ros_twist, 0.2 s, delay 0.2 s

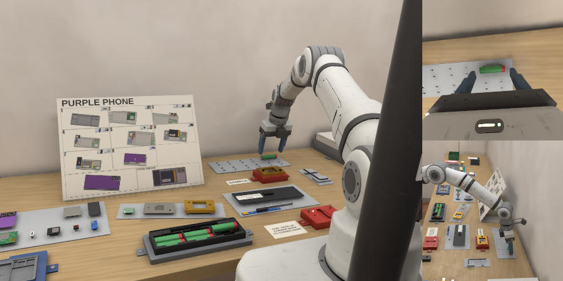R 793 -227 846, 21 0 -98, 1 -100 0, 78. Camera -317 445 1299, 89 -34 -32, -34 -94 5

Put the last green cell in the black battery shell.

twist: {linear: {x: 0.004, y: 0.004, z: -0.024}, angular: {x: 0.00, y: 0.00, z: 0.00}}
gripper: {position: 0.078}
